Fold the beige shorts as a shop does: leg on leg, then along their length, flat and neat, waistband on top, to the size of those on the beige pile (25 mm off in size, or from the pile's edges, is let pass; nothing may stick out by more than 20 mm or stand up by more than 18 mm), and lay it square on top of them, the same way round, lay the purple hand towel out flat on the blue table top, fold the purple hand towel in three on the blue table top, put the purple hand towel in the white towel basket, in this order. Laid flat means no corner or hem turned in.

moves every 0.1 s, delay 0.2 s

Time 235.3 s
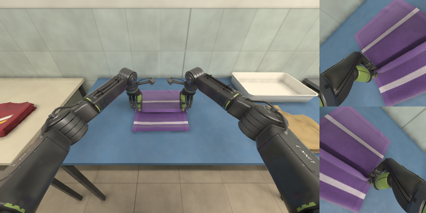C542 R529624383496594466500534594000t514537625i522551626m503553625r487547622l472549609e567571308 L470624382504594466500466406000t516461625i522447627m505448625r487453622l472451609e429575308 E500542

R500506502 L500506501
R500505501 L500505501
R500503500 L500504500
R501502500 L500503500
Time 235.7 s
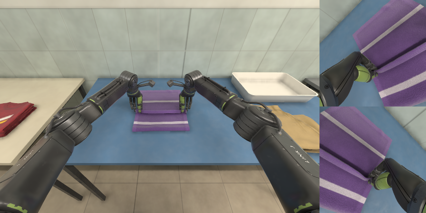C542 R529628384496594466500534594000t514537625i522551626m503553625r487547622l472549609e565572309 L470628384504594466500466406000t516461625i522447627m505448625r487453622l472451609e431576308 E500542

R500502500 L500502499
R500501499
hold
L499499499499500500500
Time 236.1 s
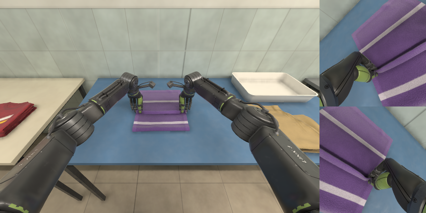C542 R529629385496594467500533594000t514537625i522551626m503553625r487547622l472549609e564572309 L470630384504594466500466406000t516461625i522447627m505448625r487453622l472451609e432576308 E500542

R500499498499500500500
hold
hold
hold
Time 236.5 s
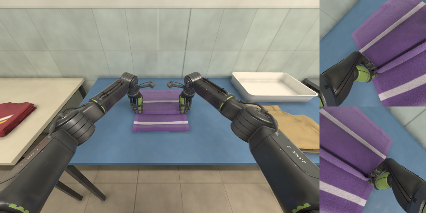C542 R529630385496594466500534594000t514537625i522551626m503553625r487547622l472549609e563572309 L469630384504594466500465406000t516461625i522447627m505448625r487453622l472451609e433576308 E500542

hold
L500498498
L499498498
hold
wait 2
